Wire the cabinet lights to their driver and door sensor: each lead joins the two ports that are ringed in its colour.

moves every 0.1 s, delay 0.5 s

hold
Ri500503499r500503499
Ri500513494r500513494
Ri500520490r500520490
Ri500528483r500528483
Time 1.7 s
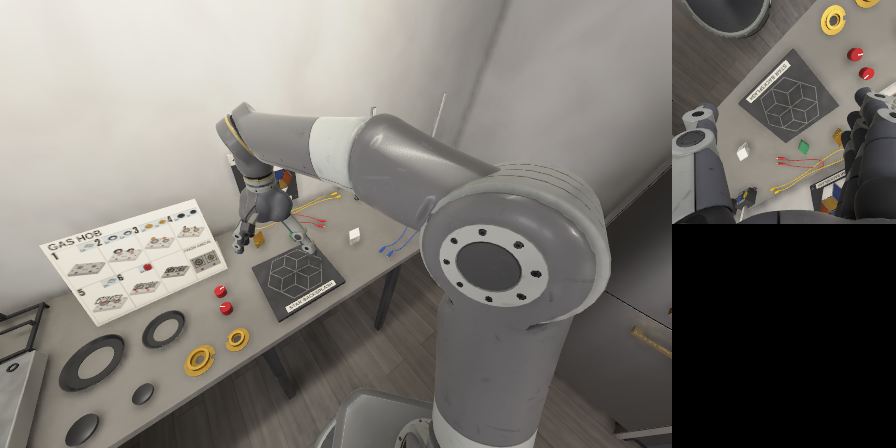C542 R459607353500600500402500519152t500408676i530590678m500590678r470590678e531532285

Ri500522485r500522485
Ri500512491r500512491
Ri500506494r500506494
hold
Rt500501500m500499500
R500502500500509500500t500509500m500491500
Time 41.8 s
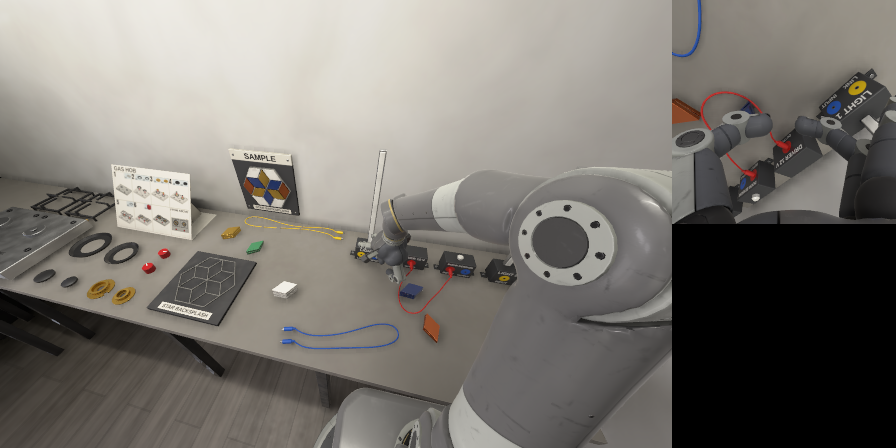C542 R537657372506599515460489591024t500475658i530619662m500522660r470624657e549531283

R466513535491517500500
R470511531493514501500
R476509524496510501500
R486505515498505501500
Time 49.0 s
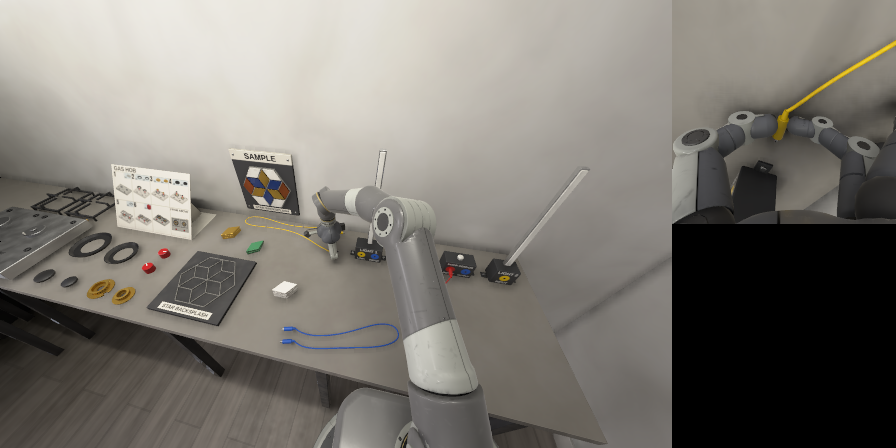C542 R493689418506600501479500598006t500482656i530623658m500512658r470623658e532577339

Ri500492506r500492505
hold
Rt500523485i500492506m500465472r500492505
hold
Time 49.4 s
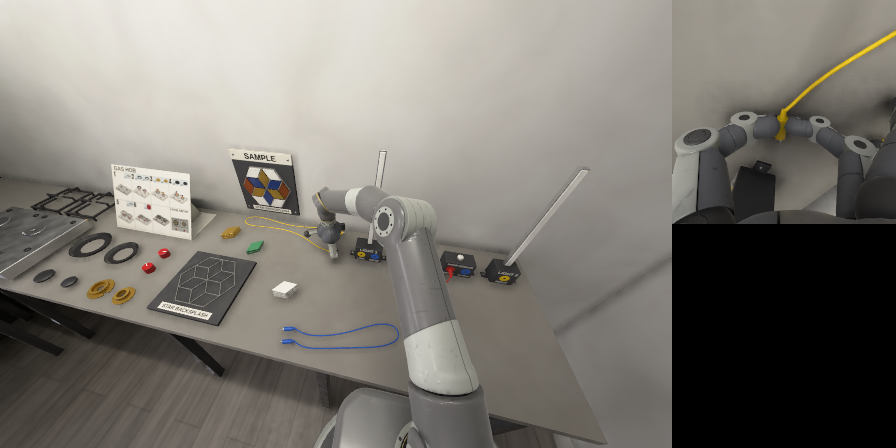C542 R493688418506600503479499598004t500484656i530620661m500511658r470618662e532577339

Ri500492505r500492505
R501500498
R501491498
R501479497499497500500i500492505r500492505
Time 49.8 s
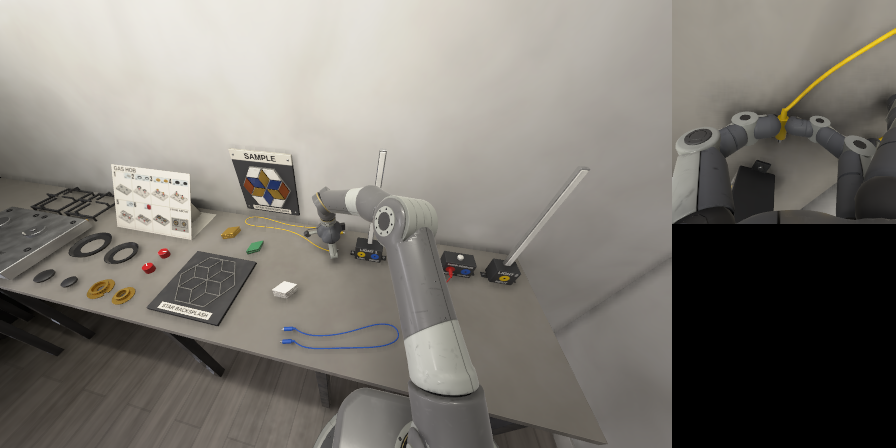C542 R493688419506600503479498598003t500484656i530617663m500511659r470615664e532576339

R503466496505487501500i500492505r500493504
R506459493510478503500i500492504r500494504e526460475
R511459487511475505500i500493504r500494503
R517465483511474507500i500494503r500494503
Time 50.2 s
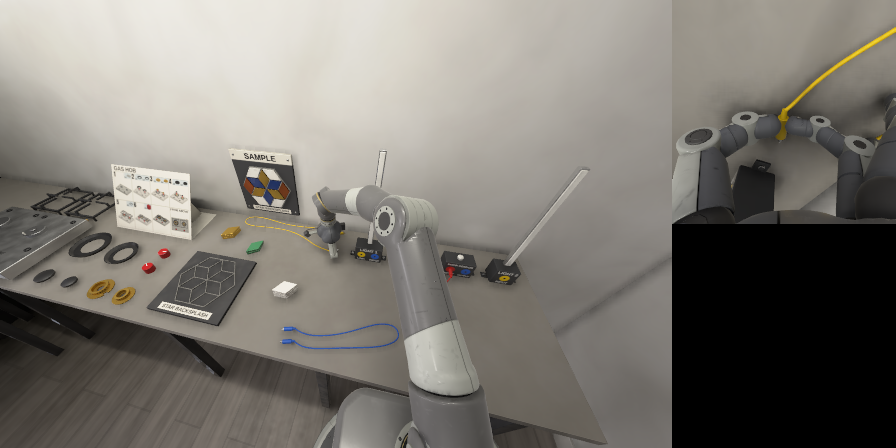C542 R493688419506600504479498598003t500485657i530614665m500511659r470612666e532576338

R522474476511473509500i500496503r500494503e539461457
R526483472510474510500i500495503e535467456
R526492473508477510500e535479466
R524499477506480509500e538491476
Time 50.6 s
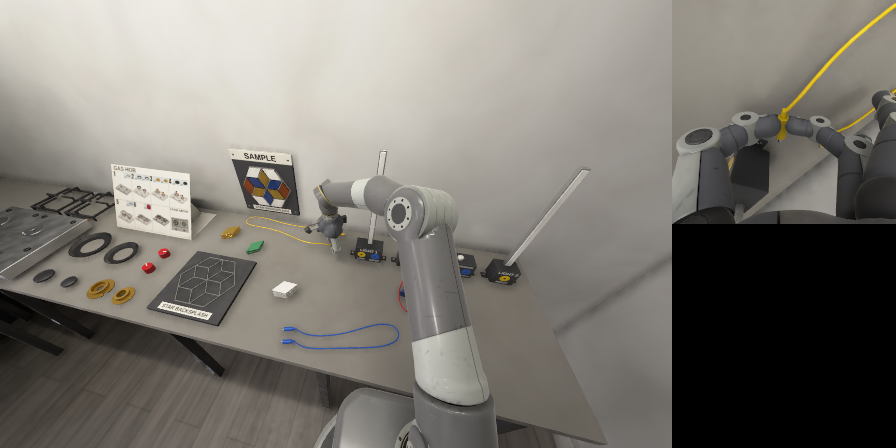C542 R494675417503599512462490592003t500485657i530604671m500511659r470603672e538565331

R523503479505481509500e542500483
R524508480504481510500e548509489
R524512481504480510500e552517494
R523521487503482510500e554529502
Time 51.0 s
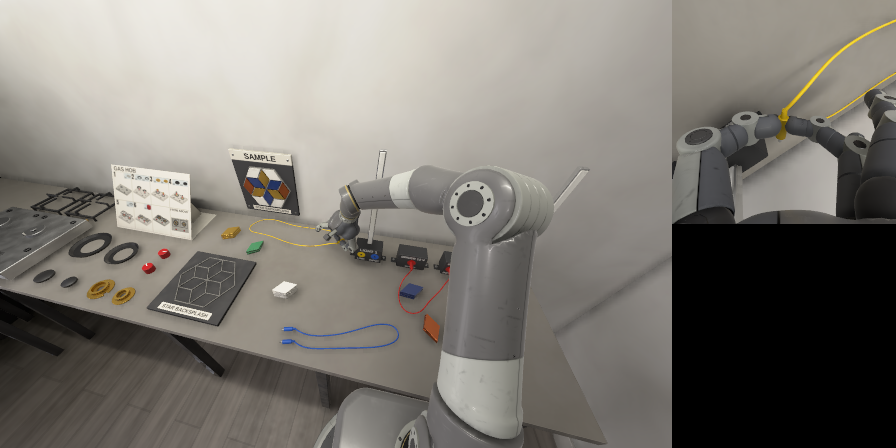C542 R503663407483595526431469566003t500485657i530598674m500511659r470596675e554548313

R520533494502484509500e554541513
R514536502501490507500e539540517
R507531506500496503500
R501519504
